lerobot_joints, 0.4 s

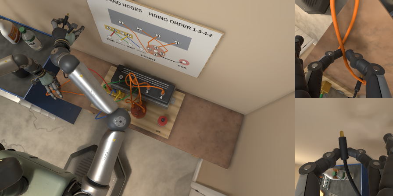R joints 100 4 -66 73 -52 -35 -115, 732 185 488, 80 51 -32, 16 -70 -70, 7, tips 0 -13 143, 23 78 145, 0 11 145, -23 78 145. L joints 106 57 -122 95 -60 26 -13, 520 300 51, -7 -37 -93, 79 55 -28, 2, tips 0 11 146, 23 -79 145, 0 -8 148, -23 -88 141. Torso joints 701. Base. Camera 308 -400 1309, 27 11 -96, 38 -93 0
{"right_j1.pos": 100.4, "right_j2.pos": 3.8, "right_j3.pos": -65.6, "right_j4.pos": 73.2, "right_j5.pos": -52.2, "right_j6.pos": -35.1, "right_j7.pos": -114.6, "right_grip.pos": 5, "right_thumb_x.pos": 0.0, "right_thumb_y.pos": -12.8, "right_thumb_z.pos": 142.7, "right_index_x.pos": 23.0, "right_index_y.pos": 78.0, "right_index_z.pos": 145.3, "right_middle_x.pos": 0.0, "right_middle_y.pos": 11.5, "right_middle_z.pos": 145.5, "right_ring_x.pos": -23.0, "right_ring_y.pos": 77.8, "right_ring_z.pos": 144.7, "left_j1.pos": 105.6, "left_j2.pos": 56.6, "left_j3.pos": -122.1, "left_j4.pos": 95.2, "left_j5.pos": -59.7, "left_j6.pos": 26.0, "left_j7.pos": -12.8, "left_grip.pos": 2, "left_thumb_x.pos": 0.0, "left_thumb_y.pos": 11.3, "left_thumb_z.pos": 146.0, "left_index_x.pos": 23.0, "left_index_y.pos": -78.5, "left_index_z.pos": 144.6, "left_middle_x.pos": 0.0, "left_middle_y.pos": -8.5, "left_middle_z.pos": 147.9, "left_ring_x.pos": -23.0, "left_ring_y.pos": -87.5, "left_ring_z.pos": 140.7, "t1.pos": 700.6, "forward.pos": 0.0, "left.pos": 0.0, "turn_left.pos": 0.0}

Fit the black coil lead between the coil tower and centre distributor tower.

{"right_j1.pos": 100.4, "right_j2.pos": 3.7, "right_j3.pos": -65.6, "right_j4.pos": 73.1, "right_j5.pos": -52.2, "right_j6.pos": -35.1, "right_j7.pos": -114.6, "right_grip.pos": 0, "right_thumb_x.pos": 0.0, "right_thumb_y.pos": 21.2, "right_thumb_z.pos": 120.7, "right_index_x.pos": 23.0, "right_index_y.pos": 78.3, "right_index_z.pos": 145.1, "right_middle_x.pos": 0.0, "right_middle_y.pos": -41.5, "right_middle_z.pos": 91.5, "right_ring_x.pos": -23.0, "right_ring_y.pos": 77.5, "right_ring_z.pos": 144.9, "left_j1.pos": 105.6, "left_j2.pos": 56.7, "left_j3.pos": -122.1, "left_j4.pos": 95.2, "left_j5.pos": -59.7, "left_j6.pos": 26.0, "left_j7.pos": -12.9, "left_grip.pos": 23, "left_thumb_x.pos": 0.0, "left_thumb_y.pos": 24.8, "left_thumb_z.pos": 144.9, "left_index_x.pos": 23.0, "left_index_y.pos": -101.1, "left_index_z.pos": 131.0, "left_middle_x.pos": 0.0, "left_middle_y.pos": -23.5, "left_middle_z.pos": 146.1, "left_ring_x.pos": -23.0, "left_ring_y.pos": -102.3, "left_ring_z.pos": 128.7, "t1.pos": 700.6, "forward.pos": 0.0, "left.pos": 0.0, "turn_left.pos": 0.0}
